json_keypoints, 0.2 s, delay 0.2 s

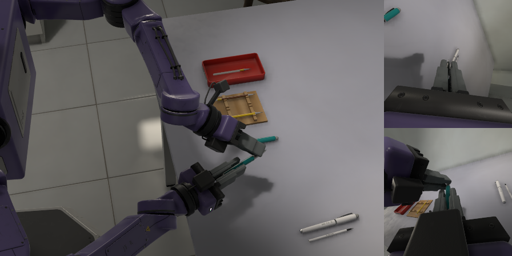R 583 -181 895, 85 53 -1, 52 -83 -20, 10. L 631 -140 904, 78 -10 -61, 41 -65 64, 9. Camera 423 -1019 1983, 5 66 -75, 100 -8 -1
{"right": {"points": [481.2, -244.0, 896.2, 575.3, -167.9, 898.3, 591.0, -193.4, 892.2]}, "left": {"points": [536.9, -127.8, 977.8, 636.9, -149.6, 913.5, 625.1, -130.9, 895.2]}}

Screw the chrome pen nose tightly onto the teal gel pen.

{"right": {"points": [481.7, -243.1, 896.5, 578.2, -171.1, 898.3, 588.5, -187.6, 893.8]}, "left": {"points": [537.2, -127.3, 977.4, 635.4, -146.7, 910.5, 627.2, -133.7, 897.7]}}
